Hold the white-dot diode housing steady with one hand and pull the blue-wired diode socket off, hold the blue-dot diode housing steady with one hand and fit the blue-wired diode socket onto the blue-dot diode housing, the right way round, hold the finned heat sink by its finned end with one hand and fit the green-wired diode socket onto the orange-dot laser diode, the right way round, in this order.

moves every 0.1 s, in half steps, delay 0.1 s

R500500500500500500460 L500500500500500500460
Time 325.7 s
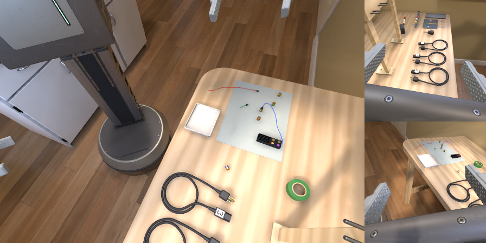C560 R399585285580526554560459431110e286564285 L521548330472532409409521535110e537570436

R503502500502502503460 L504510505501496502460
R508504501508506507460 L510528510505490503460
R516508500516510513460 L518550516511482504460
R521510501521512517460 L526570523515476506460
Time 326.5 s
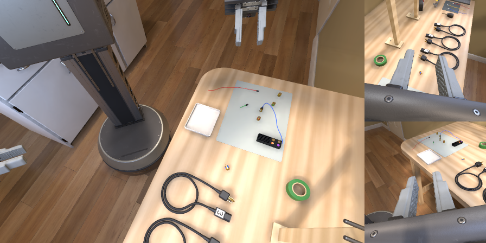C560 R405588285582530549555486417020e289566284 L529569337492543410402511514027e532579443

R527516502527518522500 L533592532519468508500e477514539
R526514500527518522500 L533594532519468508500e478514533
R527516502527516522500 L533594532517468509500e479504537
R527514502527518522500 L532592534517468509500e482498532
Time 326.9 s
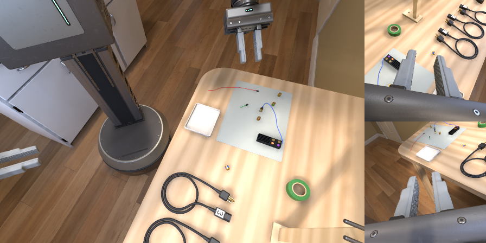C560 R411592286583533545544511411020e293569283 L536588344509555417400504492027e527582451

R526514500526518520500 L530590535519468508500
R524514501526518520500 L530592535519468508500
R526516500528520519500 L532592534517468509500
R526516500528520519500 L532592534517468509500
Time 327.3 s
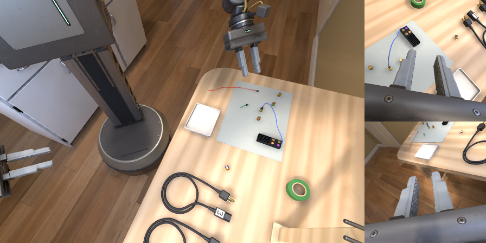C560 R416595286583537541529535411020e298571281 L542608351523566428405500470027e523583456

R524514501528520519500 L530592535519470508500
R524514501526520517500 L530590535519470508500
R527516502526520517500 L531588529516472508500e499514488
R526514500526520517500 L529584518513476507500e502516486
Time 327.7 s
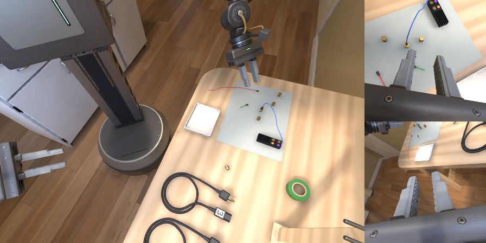C560 R421598286583541537510555417020e302573281 L549627358532576443414499450027e522585457

R526514500528522519500 L525574503511484504500
R526516500529522518500 L524560489506490501500
R527516502528522516500 L519542479
R526514500527522515500 L512534480
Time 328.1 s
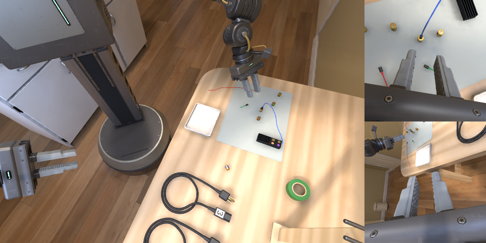C560 R427601286583545533490571430020e308575280 L555641357536580452420500441027e523589453

R524512501527522515500 L507520487
R524514501527522515500 L503508495
R525516503527524515500
R524516501527524515500
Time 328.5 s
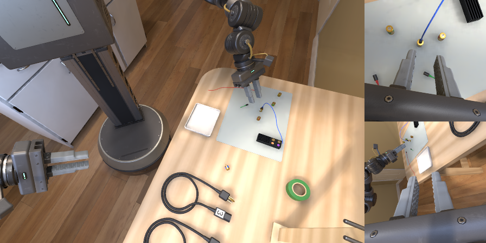C560 R433604287583548529472581448020e313577280 L556645355536580452420500441027e523591451

R524514501527524515500
R526514500527524515500
R526514500527524512500
R526514500527524512500
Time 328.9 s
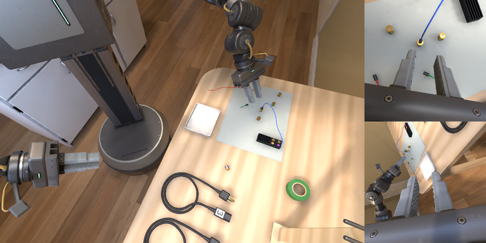C560 R438607287583551524456585471020e319580280 L556645355536580451420500441027e523591451

R524514501527524512500
R524514501527526512500
R527516502527526512500
R526514500527526512500
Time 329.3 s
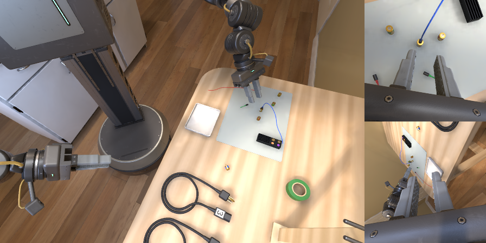C560 R443610287582554520446584497020e325582281 L556645355536580451420500441027e523591451

R524514501526526510500
R526514500526526510500
R526514500526526510500
R524514501526526510500
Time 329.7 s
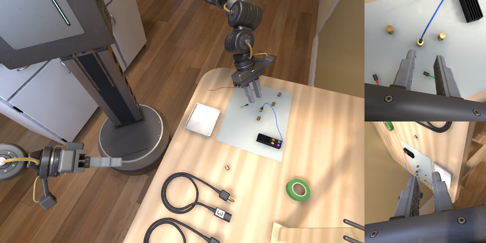C560 R449613287581557515441577523020e331585282 L556645355536580451420500441027e523591451

R524516501525528509500
R524514501526528507500
R524514501526528507500
R524514501525526509500
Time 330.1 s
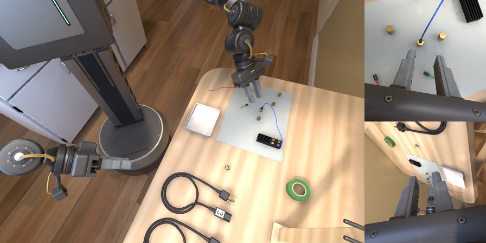C560 R454617287580560510444567549020e337587284 L556645355536580451420500441027e523591451

R521512501522524508500
R520510499519522505500
R516510500517518505500
R511508501514514504500
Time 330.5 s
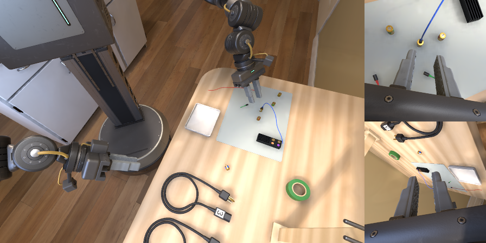C560 R458619288578562507450555567020e344589286 L556645355536580451420500441027e523591451

R508504501510510503500
hold
hold
hold
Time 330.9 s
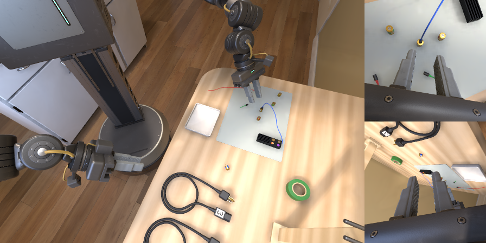C560 R460620288577563506453550573020e346589287 L556645355536580451420500441027e523591451

L508508501500506500494
L517518499500512500500
L525528493498512501500
R500500500 L524534486500510503500
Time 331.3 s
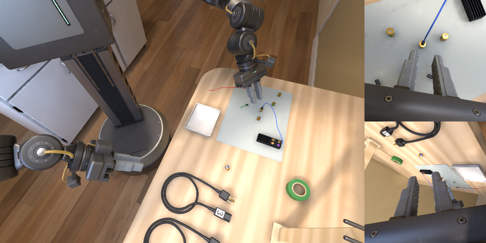C560 R460620288577563506453550573020e346589287 L558647355533580450417500445021e523592451

L519534482500506500500
L512528483
L504522489
L502516496
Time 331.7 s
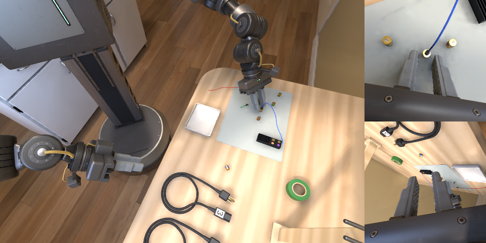C560 R460620288577563506453550573020e346589287 L562654352531580448415500448021e523594448

L500508500
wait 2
L498500501
L498498501
L498498501501502502478
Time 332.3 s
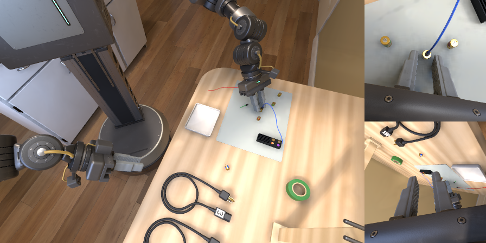C560 R460620288577563506453550573020e346589287 L562655351531580448415500448021e523595447

hold
L500498500500500500500
hold
hold
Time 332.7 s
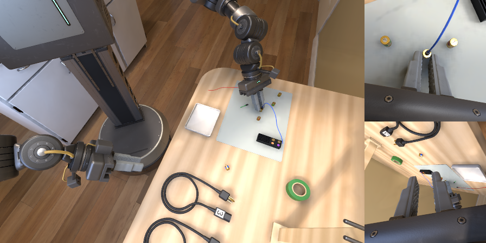C560 R460620288577563506453550573020e346589287 L562655351531580448414500449011e523595447

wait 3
R501502502 L499478498
R502502503499498498500 L496456495500502500500
R507504505498496497500 L480444485500510497500
R507506505499496496500 L460446473501522494500
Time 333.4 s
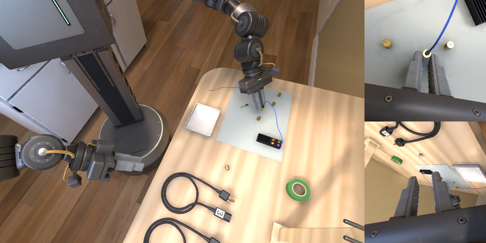C560 R460620288577563506453551572020e346590287 L562651351531580448414500449010e524592447

R508506507499496496500 L443464461503532490500
R509506508499496496500 L436482454503536490500
R512508509498496494500 L433492451501538489500
R513510510498496494500 L434494452500538490500
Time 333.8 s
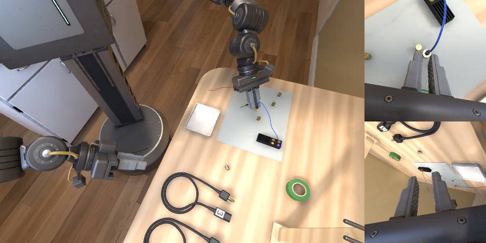C560 R462621289579561508453553570020e347591288 L552643344525579444406506467010e528587444

R513508510498494494500 L434494452499538488500
R513508513498494494500 L432494452499536488500
R514510512498494494500 L432494452497536487500
R516512510498494494500 L432494452497538487500
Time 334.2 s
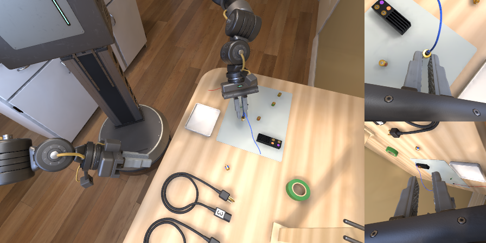C560 R465623292581558510452556568020e348594289 L538642334516577439401514493010e531586438

R517510509498496494500 L432496452497538487500e501526463
R516510510498496494500 L434494452494536487500
R516510508499496496500 L432494452494536487500
R515510506 L432494452494536487500
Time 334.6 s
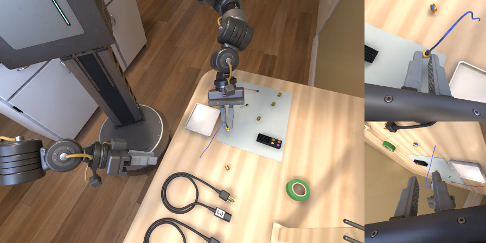C560 R468626294583554512452559565020e349596291 L524641324507575434405524518010e532590431

R514510504500498497500 L433494454493536485500
R514510504 L433494454492534486500
R512508503 L433492454490534485500
R512508503 L433494454490534485500
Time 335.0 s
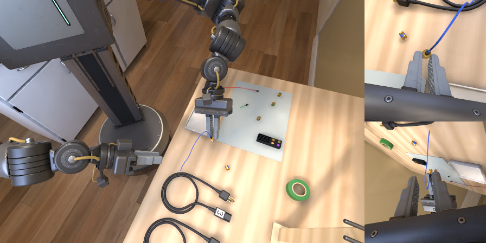C560 R471628295584553514452560564020e352598293 L510640313497572430415535540010e530598421

R511508501 L433494454490534485500
R511506501 L434494452490534485500
R511506501 L438494457490530485500
R510504503 L445494462489528486500
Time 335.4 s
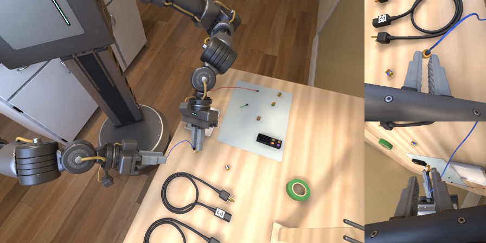C560 R474630295584553513452560564020e354598294 L497639304488568427432548556010e527605411

R507504502 L452494469490524487500
R507504502 L460496473493520491500
R507504502 L468498479494514492500
R506504501 L475498484495512494500e486516483
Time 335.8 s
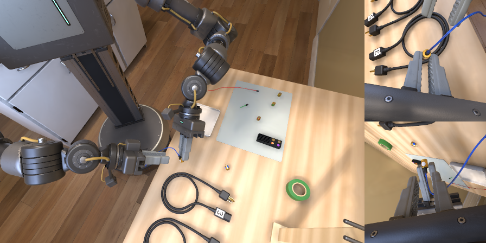C560 R476631296584553513452560565020e356598295 L486638296481564426447557563010e523610403

L485498491
hold
hold
hold
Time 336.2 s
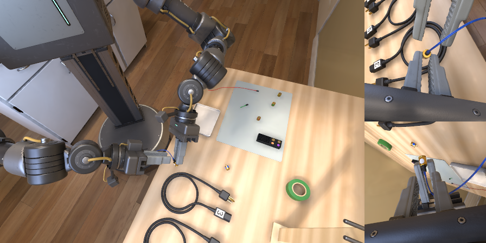C560 R477631296584553513452560564020e357598295 L483638294479563426453560565010e521612400

R510508503499500498493
R520514502
R524516504499500498500
R520512502
R511508501
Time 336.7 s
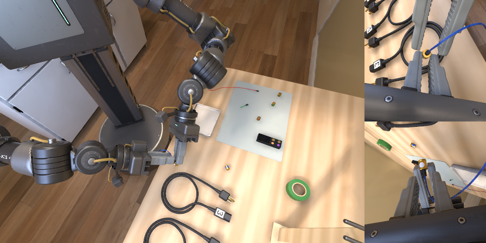C560 R480633296584552513453560564020e360599297 L483638294479563426452560564010e521612401

hold
hold
hold
hold
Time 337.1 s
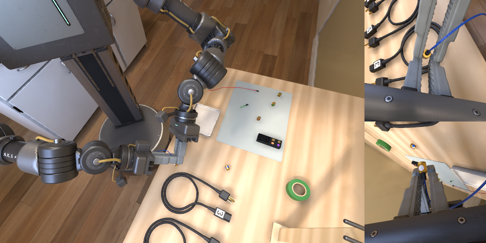C560 R481634296584552513453561564013e361599298 L483638294479563426452560564010e521612401

hold
hold
hold
hold
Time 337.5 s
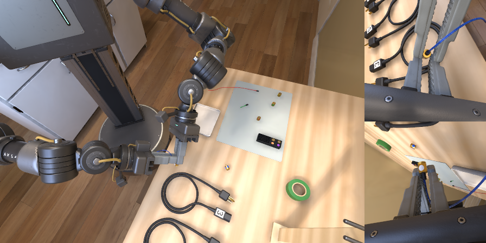C560 R481634296584552513453561564013e361599298 L483638294479563426452560564010e521612401

hold
hold
hold
hold
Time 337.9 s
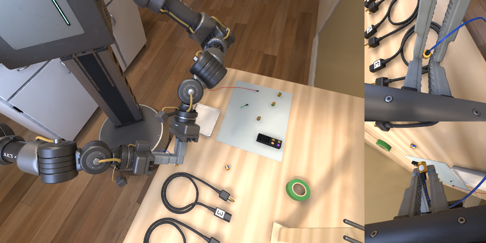C560 R481634296584552513453561564013e361599298 L483638294479563426452560564010e521612401

hold
hold
R500500500499500498487
hold
R498500501500500500500
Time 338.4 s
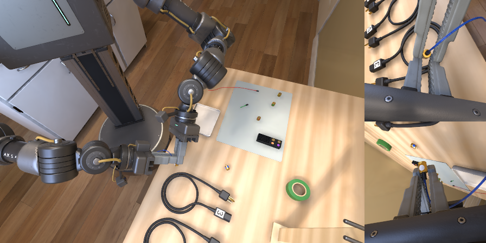C560 R481634296585552513453561564013e361599298 L483638294479563426452560564010e521612401

hold
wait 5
R500496503
R498492504
R495490507
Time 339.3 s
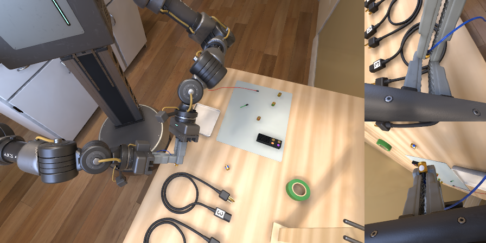C560 R481634296585552513453561564005e361599298 L483638294479563426452560565010e522612401

R495488507
R495490507
R495492504
R497492505
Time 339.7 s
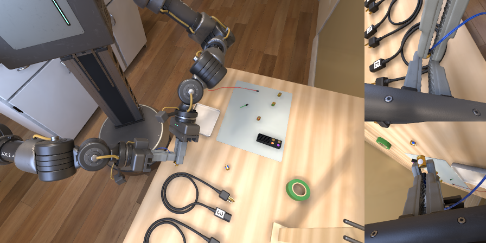C560 R481632298585552513453561564005e360599297 L483638294479563426452560564010e521612401

R497492505
R497494502
hold
hold
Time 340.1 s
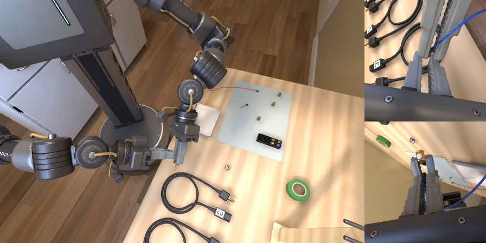C560 R480631298585552513453561564005e359599297 L483638294479563426452560564010e521612401

hold
R497498502 L502498503
R485486504e483492488 L513500510502494503500
R468472505e467492480 L528502519505486509500
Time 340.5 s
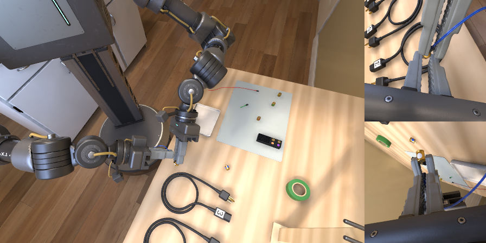C560 R479631299585552513453561564005e359599297 L484638294479563426452560564010e522612401

R448462503 L545504531507478512500
R435462498 L558506541511472514500
R435466495 L564506546512468516500
R445472495 L566508548512466516500
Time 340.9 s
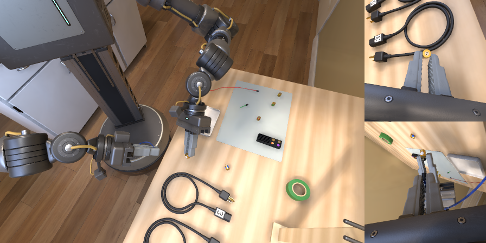C560 R468623299585552512453561564005e350598292 L493639301485566427436551558010e525608408

R466484496 L568506548511466517500
R489494499 L568506548511466517500
L568508548510466515500e513466548
L568508548508464514500
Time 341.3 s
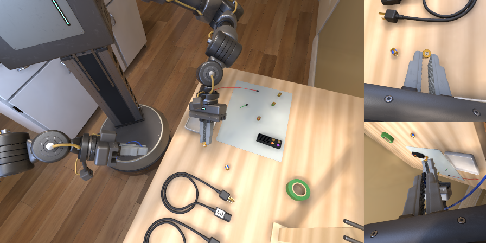C560 R463620298585552513453561564005e343597290 L507640312495571430418537544010e529600418

L568506548507464515500
L568506548507464515500
L566506548507464515500
L568506548506462513500
